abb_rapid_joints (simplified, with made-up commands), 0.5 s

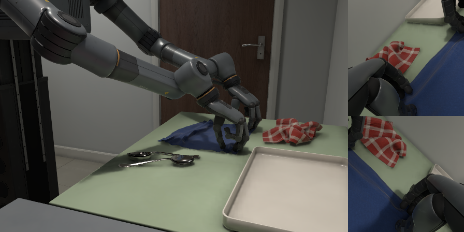R joints 53 22 -81 72 22 -52 75, 630 27 16, 0 0 -100, 99 16 0, 19, tips 17 29 123, 25 65 124, 6 64 125, -13 41 66. L joints 26 42 -44 84 34 -45 27, 636 223 16, 0 0 -100, -96 27 0, 20, tips 17 -28 123, 25 -63 124, 6 -65 124, -13 -40 65. Torso joints 725. Base. Camera 804 -838 333, -35 90 -26, 93 37 0
T_ROB_R: MoveAbsJ [53.4,22.2,-80.7,72.4,22.0,-52.5,75.5], v10, fine, tool0;
T_ROB_R: g_MoveTo 19.5;
T_ROB_R: Set_thumb [17.2,28.5,123.2];
T_ROB_R: Set_index [25.2,65.0,124.3];
T_ROB_R: Set_middle [5.6,64.0,124.6];
T_ROB_R: Set_ring [-13.2,40.6,65.6];
T_ROB_L: MoveAbsJ [26.3,41.8,-43.8,84.5,33.6,-44.7,26.7], v10, fine, tool0;
T_ROB_L: g_MoveTo 19.6;
T_ROB_L: Set_thumb [17.1,-27.7,122.8];
T_ROB_L: Set_index [25.0,-63.1,124.0];
T_ROB_L: Set_middle [5.6,-64.6,124.0];
T_ROB_L: Set_ring [-13.1,-40.0,65.3];
Set_torso [725.0];
Set_base [0.0,0.0,0.0];

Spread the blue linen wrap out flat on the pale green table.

T_ROB_R: MoveAbsJ [55.1,31.1,-77.7,88.7,28.8,-60.0,71.8], v150, fine, tool0;
T_ROB_R: g_MoveTo 26.9;
T_ROB_R: Set_thumb [17.2,24.6,123.1];
T_ROB_R: Set_index [25.2,69.3,124.4];
T_ROB_R: Set_middle [5.6,69.1,124.7];
T_ROB_R: Set_ring [-13.2,40.6,65.7];
T_ROB_L: MoveAbsJ [24.5,50.4,-40.0,97.7,41.7,-52.8,25.4], v150, fine, tool0;
T_ROB_L: g_MoveTo 27.4;
T_ROB_L: Set_thumb [17.1,-24.8,123.8];
T_ROB_L: Set_index [25.1,-69.2,124.4];
T_ROB_L: Set_middle [5.6,-68.6,125.1];
T_ROB_L: Set_ring [-13.1,-40.0,66.3];
Set_base [0.2,0.0,0.0];
